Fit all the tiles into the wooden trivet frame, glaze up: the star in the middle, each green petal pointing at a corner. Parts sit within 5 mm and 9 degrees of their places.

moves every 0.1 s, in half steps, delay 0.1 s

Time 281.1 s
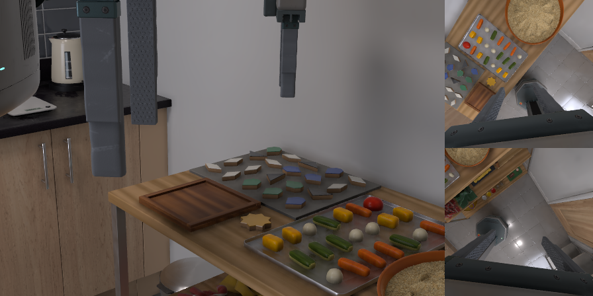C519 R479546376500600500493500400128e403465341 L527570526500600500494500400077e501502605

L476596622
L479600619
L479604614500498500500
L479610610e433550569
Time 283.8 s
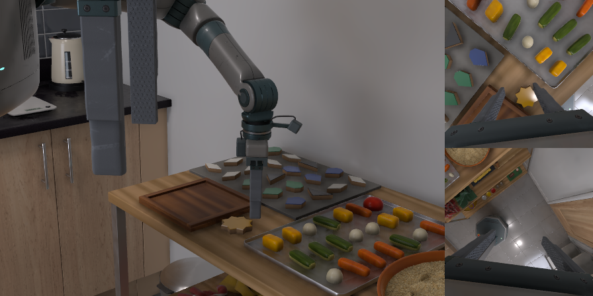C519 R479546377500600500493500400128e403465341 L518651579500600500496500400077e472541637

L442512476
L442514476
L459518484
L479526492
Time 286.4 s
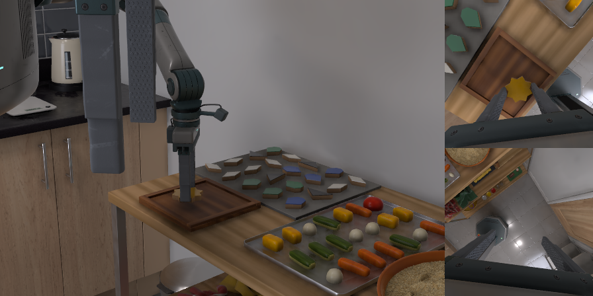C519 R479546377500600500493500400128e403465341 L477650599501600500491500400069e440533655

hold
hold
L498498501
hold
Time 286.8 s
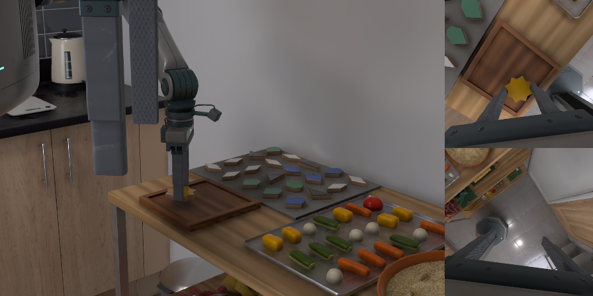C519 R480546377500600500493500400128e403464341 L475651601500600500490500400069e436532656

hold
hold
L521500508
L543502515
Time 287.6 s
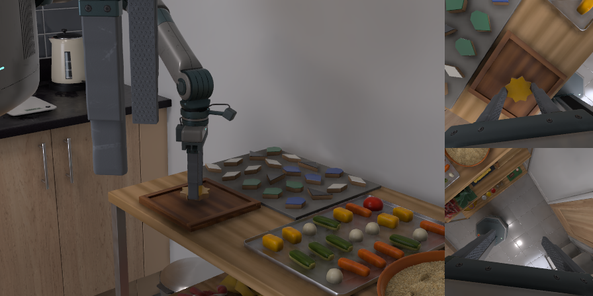C519 R480546377500600500493500400128e403464341 L484651605500600500491500400069e439532655

hold
hold
L498498501
hold
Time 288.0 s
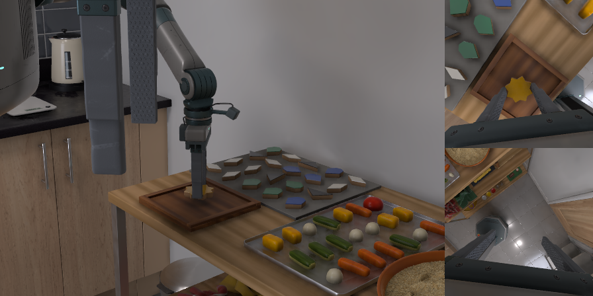C519 R479546377500600500493500400128e403465341 L485651605501600500491500400069e440531655

L498502501500502500500
L498506501
L498514501
L498520501
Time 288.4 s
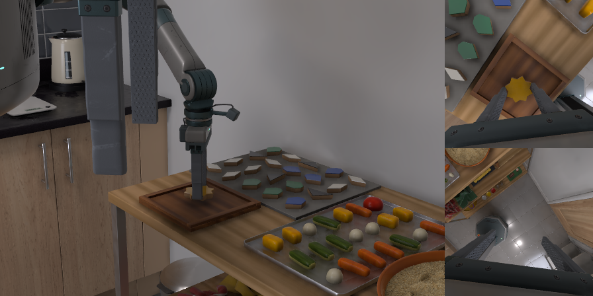C519 R479546377500600500493500400128e403464341 L486652605501600500490500400069e440532655

L497518499
L497514499
hold
L498504501
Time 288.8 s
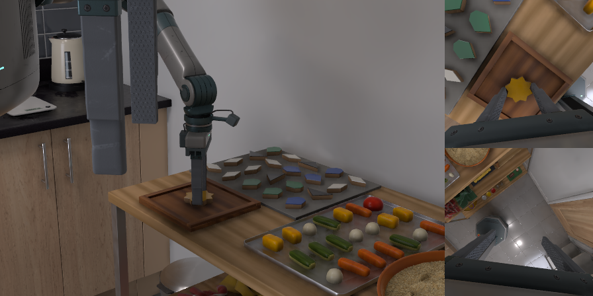C519 R479546377500600500493500400128e403464341 L486655605500600500490500400069e442533654

hold
hold
L497500499501500502510
L497500499501500502505
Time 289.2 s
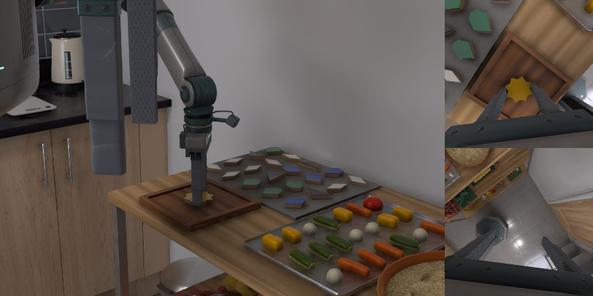C519 R479546377500600500493500400128e403464341 L486656606501600500490500400071e442533654

L499496498
L500482500
L504466500
L530456503500506500500
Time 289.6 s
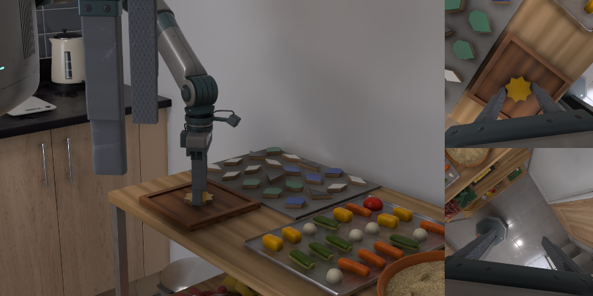C519 R480546377500600500493500400128e403465341 L486654605500600500490500400074e442533654

L566458509500516500500
L611472514500526500500
L648486518500534500471e586504466
L667496521500538500500
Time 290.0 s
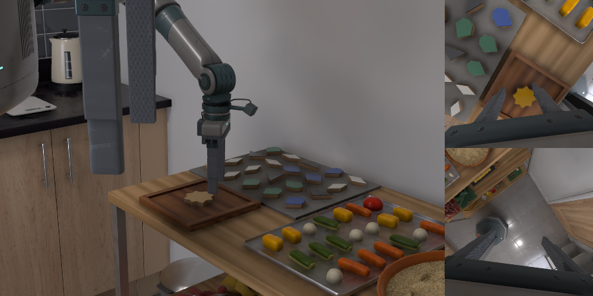C519 R479546377500600500493500400128e403464341 L499648607500600500480500402073e445532654

L672498523500538500500
L670500522502538499500
L667504521502538499500
L660508520501538497500e609532413
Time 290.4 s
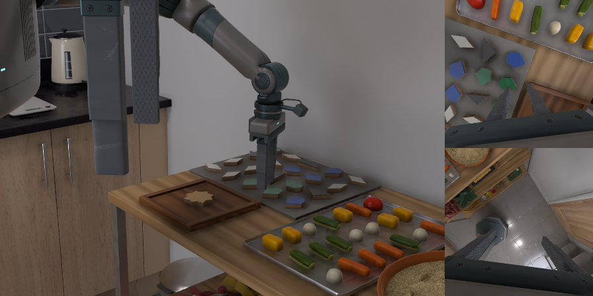C519 R480546377500600500493500400128e403465341 L530649611499600500457499410045e464535644

L646514519501534497500e602536407
L616516516501526497500e584534416
L582514510501520497500
L543506506
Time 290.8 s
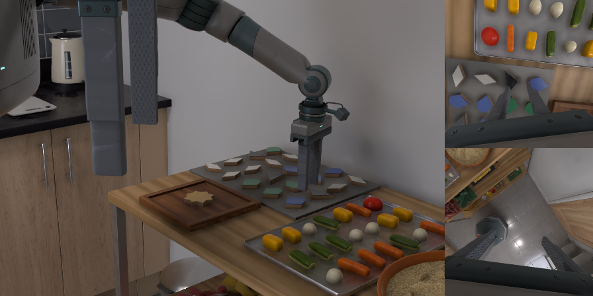C519 R480546377500600500493500400128e403465341 L555651614499600499441499420045e481540629

L515502504
hold
hold
hold
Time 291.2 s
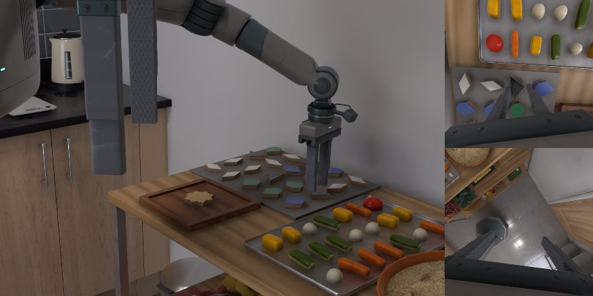C519 R479546377500600500493500400128e403465341 L559652614500600500438499422045e485543624

hold
hold
L499510503502500499500
L500522504
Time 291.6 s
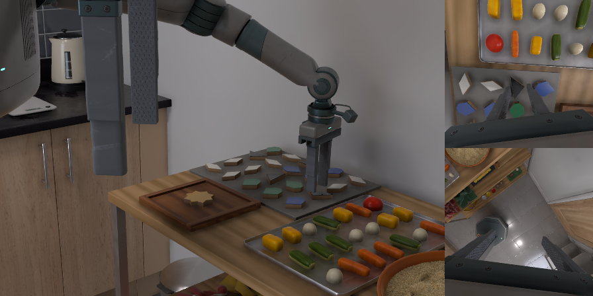C519 R480546377500600500493500400128e403465341 L559652614500600500438500422045e485543624

L497526504
L498522501
L498512501
L498506501500500500489
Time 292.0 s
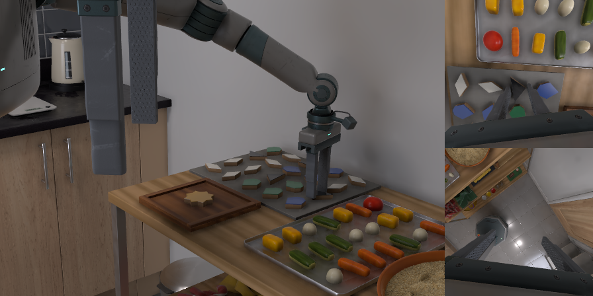C519 R479546377500600500493500400128e403465341 L559656615500600501438500422045e486545623

hold
L497498499
hold
hold
L498498501500500500496
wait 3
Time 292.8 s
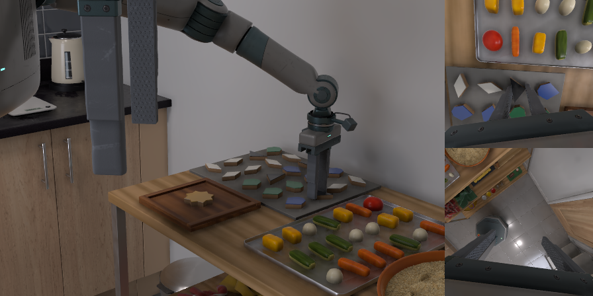C519 R479546377500600500493500400128e403465341 L559657615500600500438500422036e486546622

L497478499
L492458497
L469448486499494498500
L437454470499488498500
L398470453499478498500e444460564
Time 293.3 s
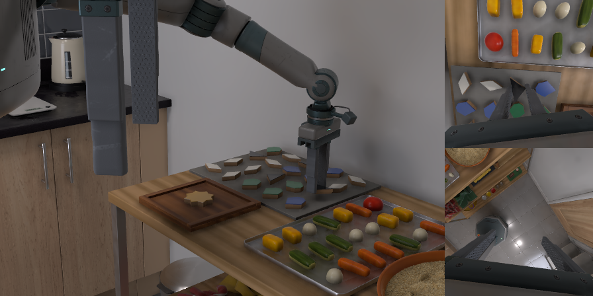C519 R480546377500600500493500400128e403465341 L558652614500600501438501421036e484542626

L372484439497472499500e439466562
L355496427498470501500
L350500425496468502500
L349502423497468504500
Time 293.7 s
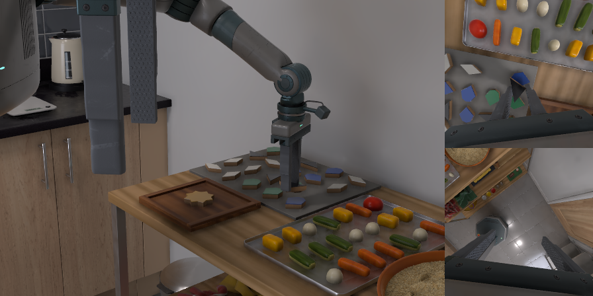C519 R479546377500600500493500400128e403465341 L538648605502600501451502413036e472536638

L348502426499468503500
L348502426499468503500e458508524
L349504428498468501500e463510520
L356508429498468501500e473516513
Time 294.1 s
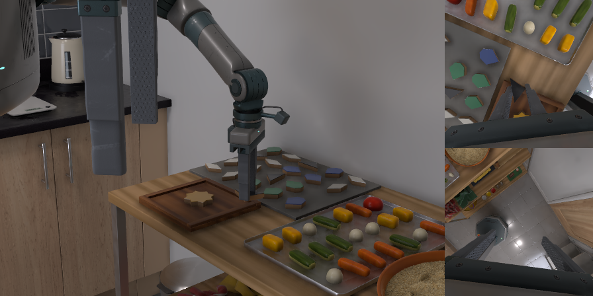C519 R479546377500600500493500400128e403465341 L511649591501600501469501405036e462536645

L367512434498472501500
L396512449498478501500
L426508464498484501500
L458504482
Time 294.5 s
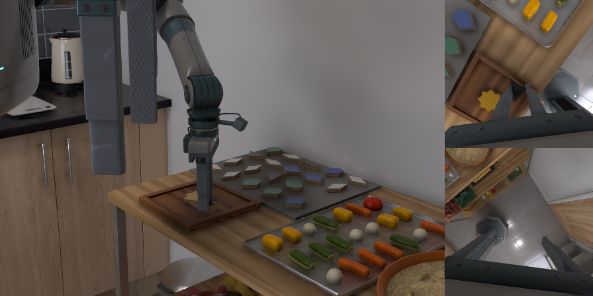C519 R479546377500600500493500400128e403465341 L488650580501600501486501401036e458539646

L481502492
L495500498
hold
hold
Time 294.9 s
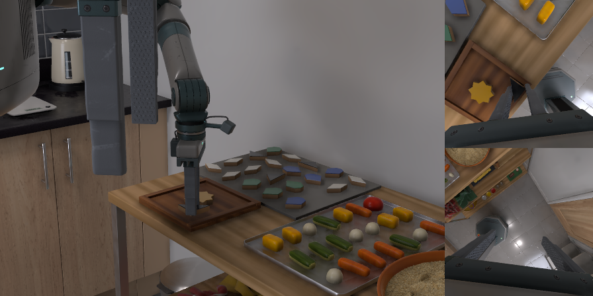C519 R479546377500600500493500400128e403465341 L483651577501600500490500400036e457541646

L499500503509498509500
L500502504517498516500
L502504504517498516500
L501504502
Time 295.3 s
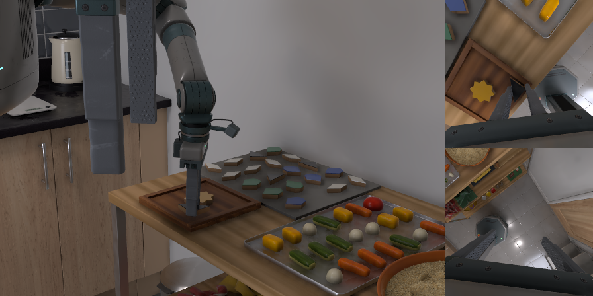C519 R479546377500600500493500400128e403465341 L483652578495600506491505401036e461542644

L498508501
L496512500
L496514500
L498512501
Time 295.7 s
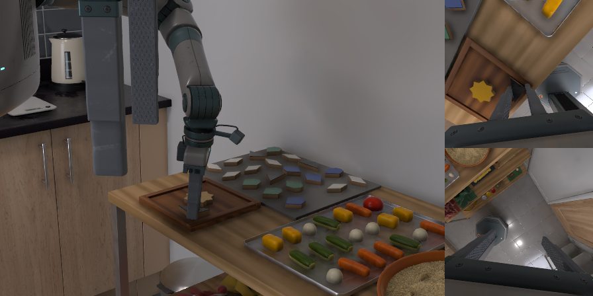C519 R479546377500600500493500400128e403465341 L483653578492599509491508401036e464543642

L500508500
L500504500
hold
hold
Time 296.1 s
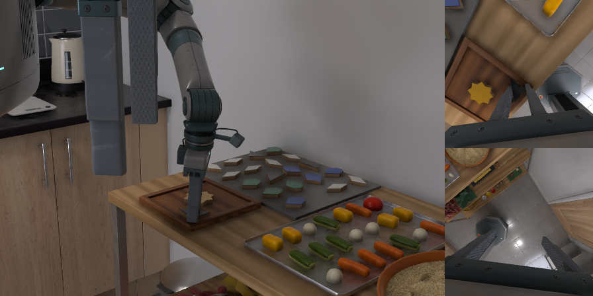C519 R480546377500600500493500400128e403465341 L483655578492599509491508401036e464544641

hold
hold
hold
L496500502
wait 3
L498498501500500500510
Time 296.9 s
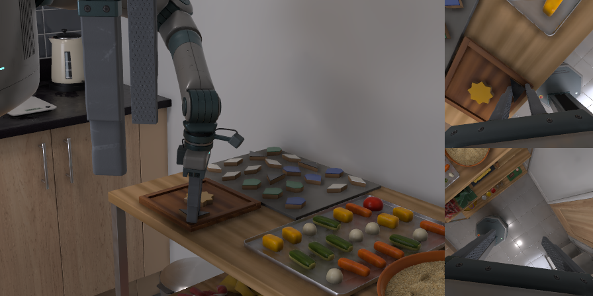C519 R479546377500600500493500400128e403465341 L483655578492599508491508401036e464545641

L498498501500500500505
hold
hold
L498496501
L498484501
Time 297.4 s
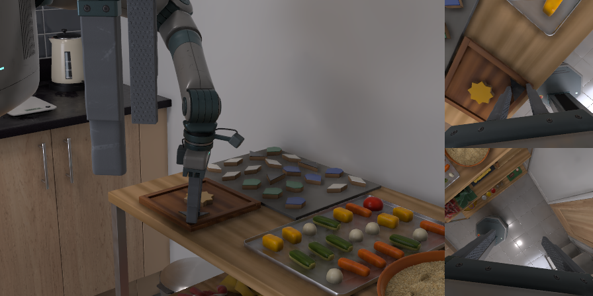C519 R479546377500600500493500400128e403465341 L483655578492599508491508401041e464544641

L500472504497500499500
L515462528491496491500
L531460561483490484500e422446555
L549470603486484484500e408442559
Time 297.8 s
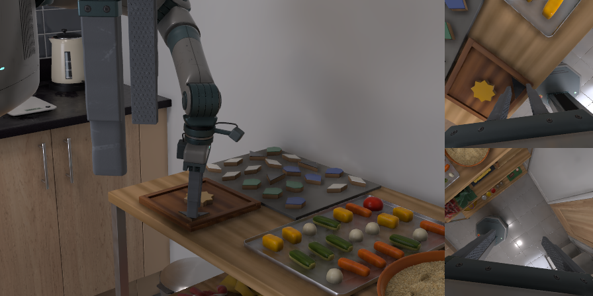C519 R480546376500600500493500400128e403465341 L484651579493600507492506401041e461542644

L558486636491480491496e417448548
L566496654496478497500e438464532
L568498663499476498500e455470521
L570498662502476499500
